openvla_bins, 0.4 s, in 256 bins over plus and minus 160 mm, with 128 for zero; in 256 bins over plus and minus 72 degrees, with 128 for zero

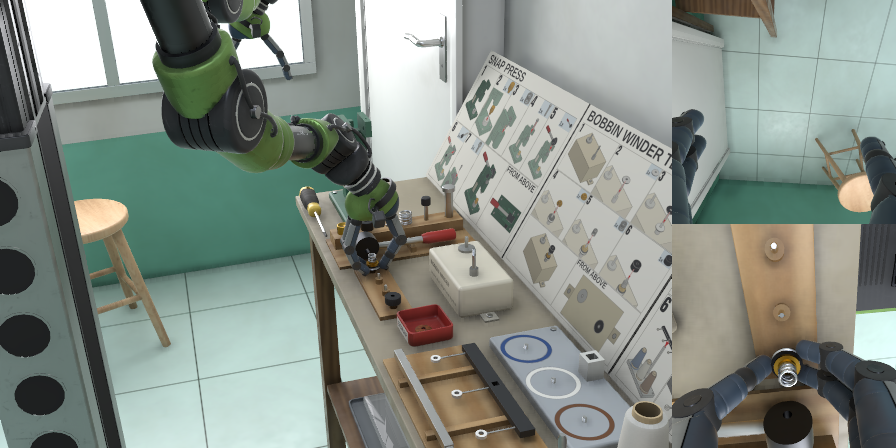R 65 66 1429, 5 91 42, -98 13 -17, 18, tips 0 -18 146, 12 18 146, -12 17 147. L -181 -329 1850, 6 91 42, -98 14 -16, 126, tips 0 75 145, 12 -74 147, -12 -74 147. Base. Camera 689, -6 -91 -42

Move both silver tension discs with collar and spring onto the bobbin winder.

128 126 127 128 128 128 6 128 128 128 128 127 128 128 128 128 128 128 128 128 128 128 255 128 128 128 128 128 128 128 128 128 128 128 128
